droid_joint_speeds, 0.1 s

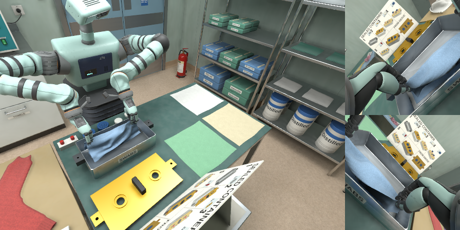R joints 109 81 -98 122 -137 68 -121, 534 -227 922, 1 1 -100, 100 1 1, 0, tips 11 32 103, 18 41 105, 3 45 103. L joints 120 35 -97 99 92 -84 123, 544 -31 926, 1 0 -100, -100 -1 -1, 0, tips 13 -32 105, 17 -42 105, 3 -40 106. Torso joints 171. Base. Camera 1123 -320 1517, -56 52 -65, 64 76 6

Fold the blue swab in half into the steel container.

[0.00, 0.00, 0.00, 0.00, 0.00, 0.00, 0.00, 1.00, 0.000, 0.000, 0.000, 0.000, 0.000, 0.000, 0.000, 0.000, 0.000, 0.01, 0.00, 0.01, 0.01, 0.02, -0.01, 0.00, 1.00, 0.000, 0.000, 0.000, 0.000, 0.000, 0.000, 0.000, 0.000, 0.000, 0.000, 0.000, 0.000, 0.00]
